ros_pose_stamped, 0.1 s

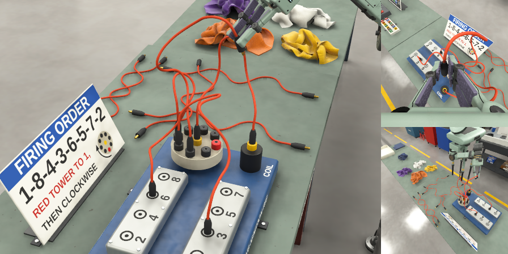R 511 644 423, 45 55 -70, 77 -63 0, 16. Base. Camera 156 1648 911, 35 -74 -57, -90 -43 0
pose: {position: {x: 0.5113, y: 0.6436, z: 0.4231}, orientation: {x: -0.834, y: -0.396, z: -0.348, w: 0.165}}
gripper: {position: 0.0160}
base: {forward: 0.0000, left: 0.0000, turn_left: 0.000}

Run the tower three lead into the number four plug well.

pose: {position: {x: 0.5115, y: 0.6433, z: 0.4230}, orientation: {x: -0.833, y: -0.397, z: -0.349, w: 0.165}}
gripper: {position: 0.0002}
base: {forward: 0.0000, left: 0.0002, turn_left: 0.000}
